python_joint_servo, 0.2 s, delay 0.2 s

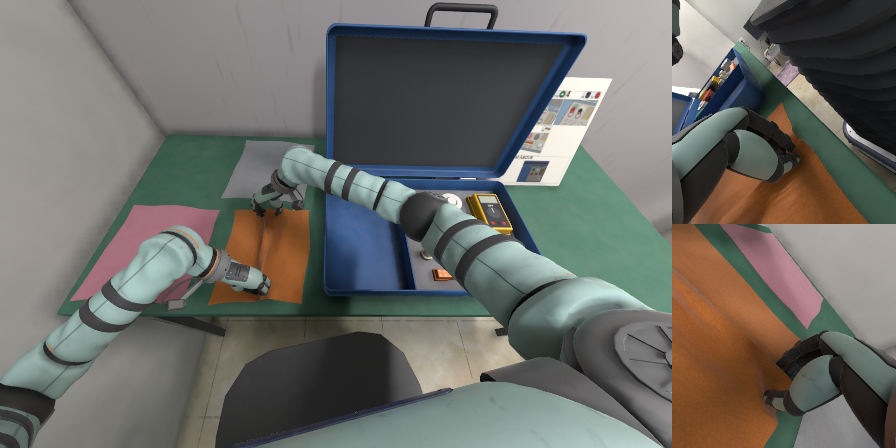R joints 67 15 -53 62 91 -66 -14, 544 77 793, 0 1 -100, 20 98 1, 30, tips 13 22 104, 18 66 105, 3 64 105. L joints 26 44 -33 123 103 -95 -18, 327 118 794, 0 0 -100, 20 98 0, 0, tips 17 -37 102, 19 -49 105, 5 -43 106. Torso joints 216. Base. Head -12 49. Camera 148 -15 1324, 52 -13 -84, -20 -98 3
right.servo_j([1.173, 0.260, -0.925, 1.087, 1.587, -1.157, -0.243])
right.gripper.move(0.030)
right.move_thumb(0.013, 0.022, 0.104)
right.move_index(0.018, 0.066, 0.105)
right.move_middle(0.003, 0.064, 0.105)
left.servo_j([0.449, 0.762, -0.569, 2.139, 1.792, -1.656, -0.316])
left.gripper.move(0.000)
left.move_thumb(0.017, -0.037, 0.102)
left.move_index(0.019, -0.049, 0.105)
left.move_middle(0.005, -0.043, 0.106)
torso.move(0.216)
base.move(0.000, 0.000, 0.000)
head.move(-0.202, 0.851)

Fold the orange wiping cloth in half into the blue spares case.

right.servo_j([1.170, 0.259, -0.927, 1.082, 1.585, -1.155, -0.248])
right.gripper.move(0.063)
right.move_thumb(0.013, 0.002, 0.103)
right.move_index(0.017, 0.072, 0.105)
right.move_middle(0.004, 0.076, 0.105)
left.servo_j([0.449, 0.761, -0.570, 2.138, 1.792, -1.656, -0.316])
left.move_thumb(0.016, -0.057, 0.092)
left.move_index(0.017, -0.033, 0.098)
left.move_middle(0.004, -0.031, 0.100)
